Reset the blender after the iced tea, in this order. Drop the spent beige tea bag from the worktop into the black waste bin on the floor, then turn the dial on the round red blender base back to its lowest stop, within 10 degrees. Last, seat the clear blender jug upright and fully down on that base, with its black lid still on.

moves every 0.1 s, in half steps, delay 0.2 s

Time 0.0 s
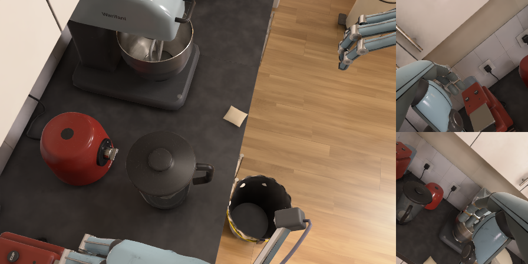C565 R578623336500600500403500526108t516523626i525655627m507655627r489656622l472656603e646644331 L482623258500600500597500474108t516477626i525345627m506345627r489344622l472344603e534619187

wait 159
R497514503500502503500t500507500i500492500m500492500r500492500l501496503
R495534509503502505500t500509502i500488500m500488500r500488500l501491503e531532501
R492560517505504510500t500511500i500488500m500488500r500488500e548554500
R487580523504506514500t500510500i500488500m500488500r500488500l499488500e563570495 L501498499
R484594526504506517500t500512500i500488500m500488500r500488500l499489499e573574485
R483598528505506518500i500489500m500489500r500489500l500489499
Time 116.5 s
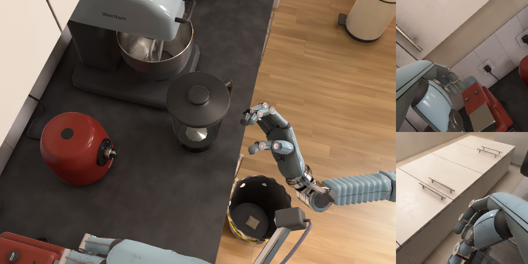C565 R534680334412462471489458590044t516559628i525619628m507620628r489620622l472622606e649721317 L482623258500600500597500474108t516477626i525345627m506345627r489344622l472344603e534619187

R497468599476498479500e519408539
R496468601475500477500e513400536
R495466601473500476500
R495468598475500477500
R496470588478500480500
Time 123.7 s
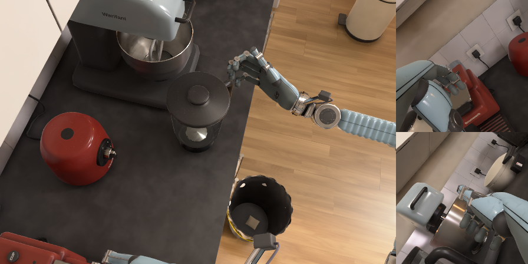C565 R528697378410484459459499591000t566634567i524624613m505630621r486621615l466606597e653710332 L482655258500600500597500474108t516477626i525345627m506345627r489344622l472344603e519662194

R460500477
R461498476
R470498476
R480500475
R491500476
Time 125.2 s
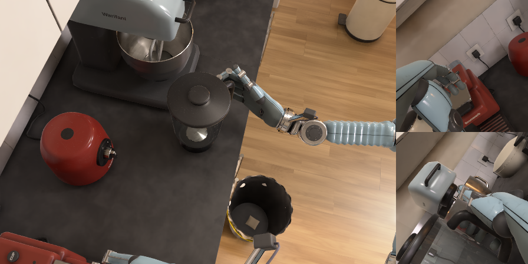C565 R518697365411484456456499590000t566634567i524623612m505629620r486621614l466606597e646702335 L482655258500600500597500474108t516477626i525345627m506345627r489344622l472344603e519662194

Ri501476477m499473474r502475474l500497498
Ri501499499m500499499r501499499l501493496
Rt498501500i500499499m500499499r500499499l501493496
Rt497501499i500499499m500499499r500500499l501495498
Rt497501499i500499498m500498498r500499498l501495498
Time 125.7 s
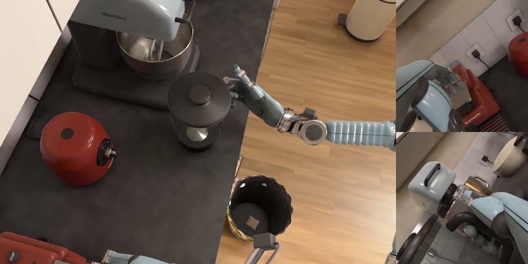C565 R518697365412484456456499590000t566634567i523584588m505586593r487580588l467601595e646702335 L482655258500600500597500474108t516477626i525345627m506345627r489344622l472344603e519662194

Rt497501499i500499498m500499498r500499498
Rt495502499i500499498m500499498r500499498l501496498
Rt495502499r500499498
R499500499t495502499i500499499
R497500500t497501499i500500499r500500499
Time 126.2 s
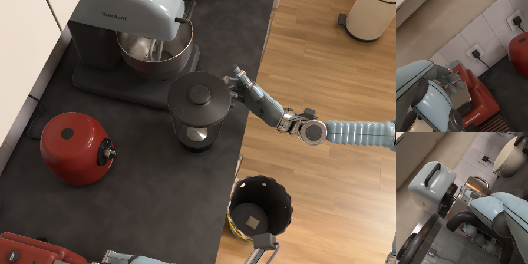C565 R518697365412484456456499590000t560636566i524583585m505585590r487579585l468594592e646702335 L482655258500600500597500474108t516477626i525345627m506345627r489344622l472344603e519662194

R497498500i500500499m500499499
R497498500l500497498
R499500499
R499500499i500499499m500499499r500500499l500497498
Rl500497498
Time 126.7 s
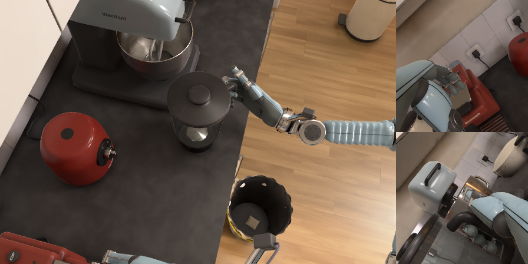C565 R517697365411484456456499590000t556637565i524582583m506583588r487579583l468592590e645702335 L482655258500600500597500474108t516477626i525345627m506345627r489344622l472344603e519662194

Rm500499499l500497498
Ri500499499m500499499r500499499l500497498
Rm500499498l500497498
Ri500499498r500499498l500499499
hold
Rt499500500
Rm500500499l500499500
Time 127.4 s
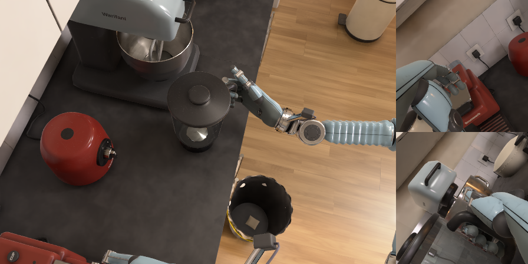C565 R517697365411484456456499590000t556637565i524581581m506581586r487578581l468587586e645702335 L482655258500600500597500474108t516477626i525345627m506345627r489344622l472344603e519662194

Ri500500499
Rr500500499
hold
Rt501500500m500500499
Ri500500499
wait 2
R500496500499500501500m500500499
R500494500497500506500i500500499
R499490501497500511500
R497484506495500515500
R497482506494500517500m500500499
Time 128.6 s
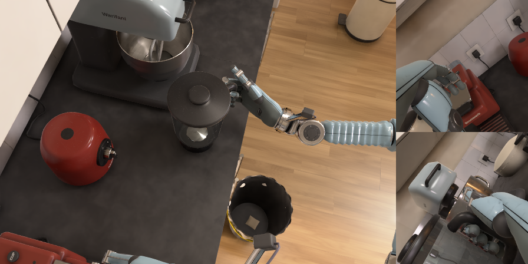C565 R516696365412481456456499590000t556637565i524581578m506581583r487578580l468586586e645703336 L482655258500600500597500474108t516477626i525345627m506345627r489344622l472344603e519662194

R498478504495500518500l500498498
R498476504495500518500
R497476506494500520500
R496474504494500520500i500500499r500500499l501498498
R496474501494502520500i500500499
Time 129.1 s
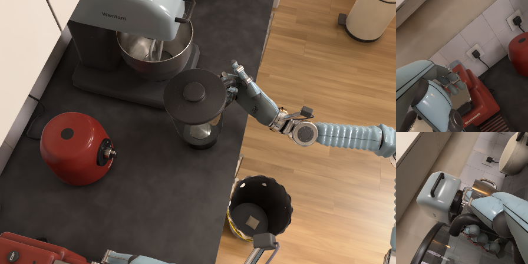C565 R515692367417465458456497590000t556637565i524580579m506581582r487578578l468584585e642714336 L482655258500600500597500474108t516477626i525345627m506345627r489344622l472344603e519662194

R496476501492502521500
R496476501492500521500i500500497m500499499r500500499
R490474498492500518500r500500499
R481468491494504517500r500500499
R461456479495506513500i500500498m500499499r500500499
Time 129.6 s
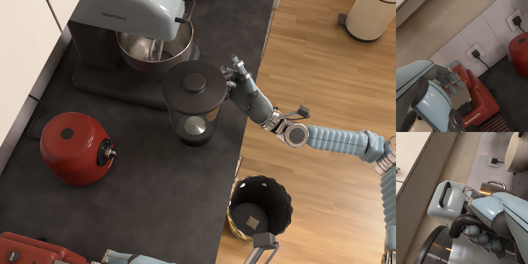C565 R514686368424448461457495590000t556637565i524579578m506581582r487578575l469583583e636725336 L482655259500600500597500474108t516477626i525345627m506345627r489344622l472344603e519662194

R443448465495508507500
R432442456497512503500i500500499r500500499l499499500
R427438453497514500500i500500499m500500499l499499500
R427436453497514500500i500500499
R427436453497512500500i500500499r500500499l500499500
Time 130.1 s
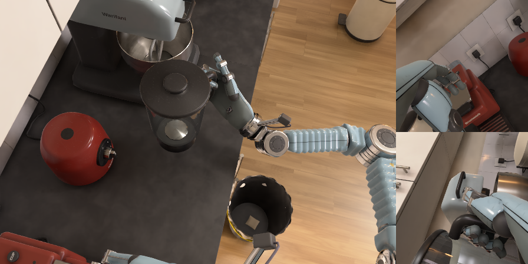C565 R500674361424443468465494594000t556637565i524577576m506580581r487578573l469582582e621717341 L482655258500600500597500474108t516477626i525345627m506345627r489344622l472344603e519662194

R424436453497512500500i500500499m500500499
R423436452497512500500i500500499
R421438450497512500500i500500499l499499500
R421442456497510500500i500500499m500500499
R419454471499510501500i500500499
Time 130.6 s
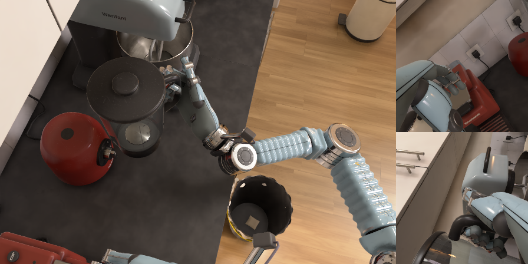C565 R479658350420444479478496597000t556637565i524576576m506580579r487578572l470582581e591713340 L482655259500600500597500474108t516477626i525345627m506345627r489344622l472344603e519662194

R416468488499510501500i500500499
R412484505497508500500i500500499
R412492514499506501500i500500499m500500499
R419498515497504503500e433480445
R430504510496504501500i500500499
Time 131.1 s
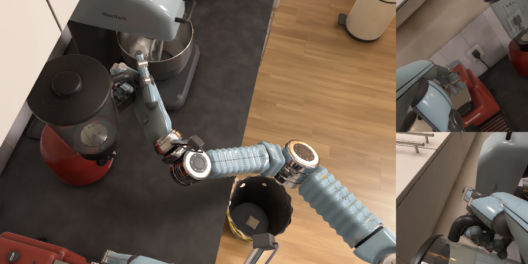C565 R455650348417445487487496599000t556637565i524575575m506580578r487578572l469581581e563711327 L482655258500600500597500474108t516477626i525345627m506345627r489344622l472344603e519662194

R449508504i500500499
R465514500
R482516498i500500499
R492516497
R499510499i500500499
